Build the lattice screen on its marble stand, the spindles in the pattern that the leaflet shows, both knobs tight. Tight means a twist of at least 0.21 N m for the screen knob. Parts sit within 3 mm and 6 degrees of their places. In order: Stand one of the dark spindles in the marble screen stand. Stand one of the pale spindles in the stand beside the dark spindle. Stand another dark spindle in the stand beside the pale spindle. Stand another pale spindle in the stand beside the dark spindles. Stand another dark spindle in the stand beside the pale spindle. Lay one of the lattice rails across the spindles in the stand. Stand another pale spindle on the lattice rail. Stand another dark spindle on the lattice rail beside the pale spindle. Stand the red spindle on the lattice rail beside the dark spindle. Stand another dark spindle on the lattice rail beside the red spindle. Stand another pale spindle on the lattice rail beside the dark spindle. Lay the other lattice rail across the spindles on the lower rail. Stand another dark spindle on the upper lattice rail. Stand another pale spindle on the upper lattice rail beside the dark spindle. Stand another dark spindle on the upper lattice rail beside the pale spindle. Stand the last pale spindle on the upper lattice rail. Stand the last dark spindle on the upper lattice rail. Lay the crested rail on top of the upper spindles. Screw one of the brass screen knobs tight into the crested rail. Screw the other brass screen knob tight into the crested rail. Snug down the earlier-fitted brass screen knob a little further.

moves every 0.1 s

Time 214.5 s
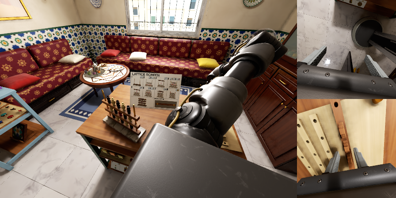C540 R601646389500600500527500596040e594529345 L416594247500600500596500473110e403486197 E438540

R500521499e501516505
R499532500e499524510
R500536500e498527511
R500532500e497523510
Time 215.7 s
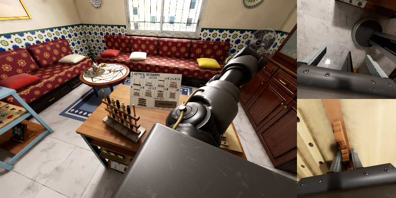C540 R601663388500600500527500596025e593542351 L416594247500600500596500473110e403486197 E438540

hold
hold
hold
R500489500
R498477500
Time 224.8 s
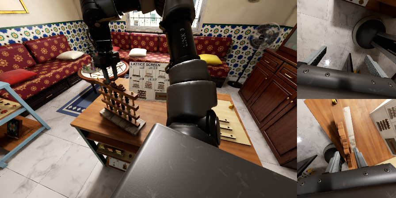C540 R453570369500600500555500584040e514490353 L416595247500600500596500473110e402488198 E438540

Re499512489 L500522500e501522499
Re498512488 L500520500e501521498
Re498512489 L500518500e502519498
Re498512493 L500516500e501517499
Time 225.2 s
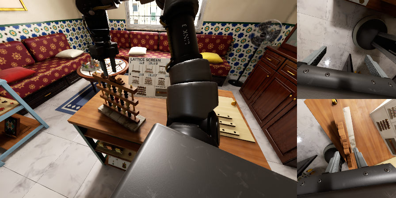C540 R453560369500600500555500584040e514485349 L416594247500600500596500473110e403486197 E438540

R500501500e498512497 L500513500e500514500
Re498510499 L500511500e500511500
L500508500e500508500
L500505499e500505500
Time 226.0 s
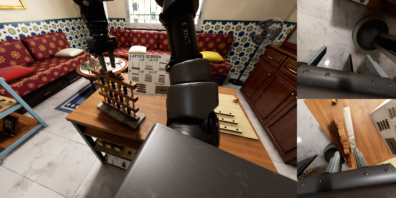C540 R453555369500600500555500584040e513484347 L416594247500600500596500473110e403486197 E438540

R510496502 L500501500
R522492504
R537493507e533495497 L501500500
R549498510e543494494
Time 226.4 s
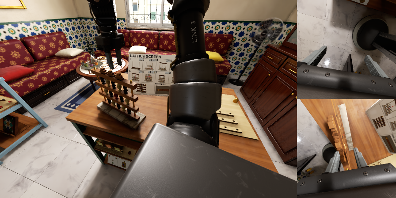C540 R463553371500600500555500583040e521483347 L416594247500600500596500473110e403486197 E438540

R557503511e549498496
R558505511e550500495
R559507512e549502494
R559508512e547504493
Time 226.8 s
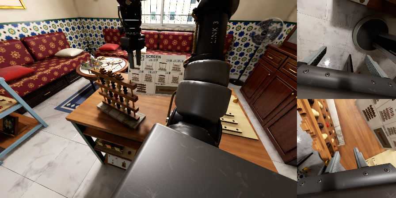C540 R486555375499600500555501584040e540482345 L416594247500600500596500473110e403486197 E438540

R559509511e544504488
R559510511e542505487
R559510510e540507487
R558511510e535504484
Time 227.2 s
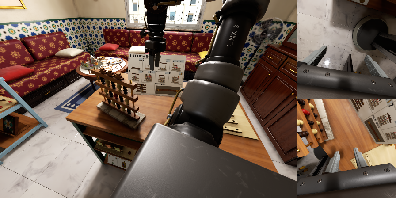C540 R509559379499600499555501584040e558485341 L416594247500600500596500473110e403486197 E438540

R559512509e533504482
R559512509
R559512508
R559513508
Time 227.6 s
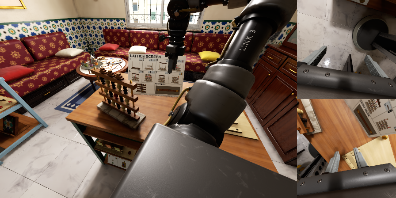C540 R533564382499600499555501584040e572488334 L416594247500600500596500473110e403486197 E438540

R559514508
R559515508501500499503e522507485
R559516507e518506485
R559515506
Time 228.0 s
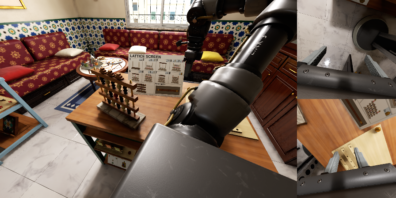C540 R553570385499600500555501584043e581492329 L416594247500600500596500473110e403486197 E438540

R559516506
R558516506
R559518506
R558518505
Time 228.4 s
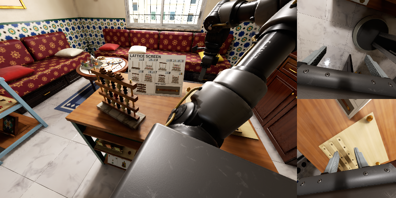C540 R579578387499600500555501584043e588496325 L416594247500600500596500473110e403486197 E438540

R558518505
R559519505
R558520505
R558521504
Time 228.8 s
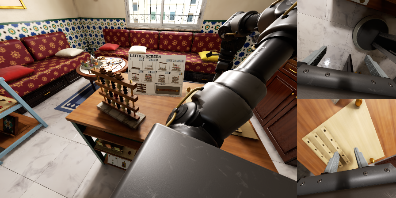C540 R601586388499600500555501584043e592502326 L416594247500600500596500473110e403486197 E438540

R557520504
R558521504
R557522504500499499500
R557523503
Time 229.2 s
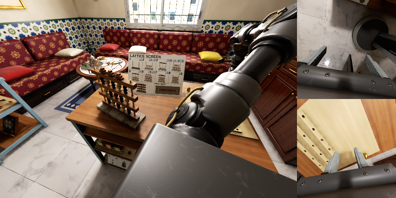C540 R623595389499600499554501584043e594510332 L416594247500600500596500473110e403486197 E438540

R557524504
R556525503
R554525503501501499500
R550523502
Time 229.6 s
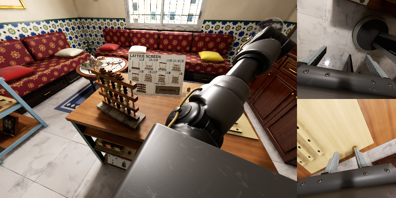C540 R645606390499600500554501584043e595525343 L416594247500600500596500473110e403486197 E438540

R539519503
R527514503
R514507502
hold
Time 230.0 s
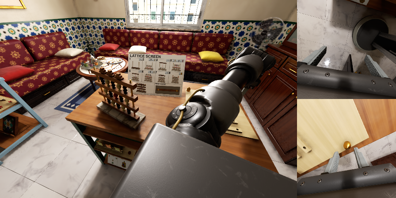C540 R654611390499600500554501584043e595541348 L416594247500600500596500473110e403486197 E438540

R501499500
R501499500500499499500
hold
hold
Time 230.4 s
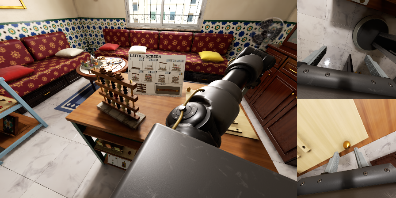C540 R654611390500600500554500584043e595540348 L416594247500600500596500473110e403486197 E438540

R500509501
R499518501
R499528501
R500531501
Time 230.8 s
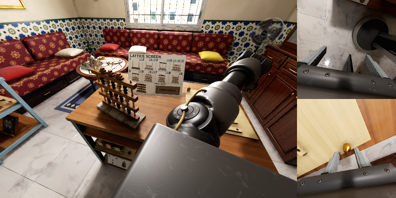C540 R654619391500600500554500584043e596544348 L416594247500600500596500473110e403486197 E438540

R500529501
R500521500
R500511499
hold
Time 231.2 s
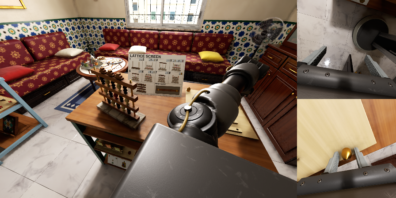C540 R654626391500600500554500584043e597549348 L416594247500600500596500473110e403486197 E438540

hold
R500499500500500500460
R500499500500500500460
R500500500500500500461
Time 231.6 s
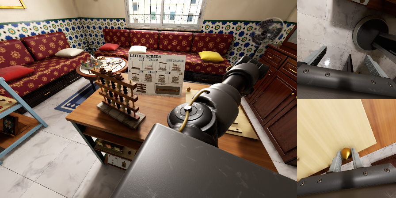C540 R654626391500600500554500584027e597549348 L416594247500600500596500473110e403486197 E438540

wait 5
R500500499
hold
hold
R500490499
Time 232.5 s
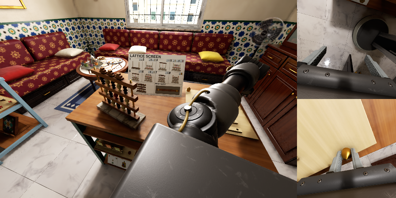C540 R654626391500600500554500584026e597548348 L416594247500600500596500473110e403486197 E438540

R499480498
R488474496500496500500e502462491
R474474494500490500500e501445483
R460473493500485500500
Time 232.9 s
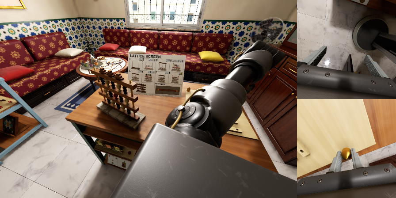C540 R650618389500600500549500587026e597535344 L416594247500600500596500473110e403486197 E438540

R451473492500482501500
R445473492500480501500
R444475491500479501500
R444476490500479501500
